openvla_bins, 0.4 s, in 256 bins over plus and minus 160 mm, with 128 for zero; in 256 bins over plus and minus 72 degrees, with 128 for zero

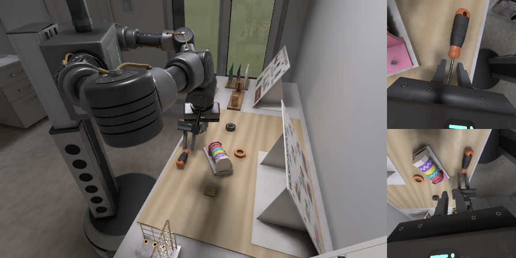R 27 -5 744, 2 49 87, -100 2 1, 17. L -23 82 945, -12 98 15, -96 -15 24, 26. Base. Camera 641, -2 -81 -59

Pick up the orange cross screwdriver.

128 128 128 128 128 128 40 128 128 127 128 128 128 0 128 128 128
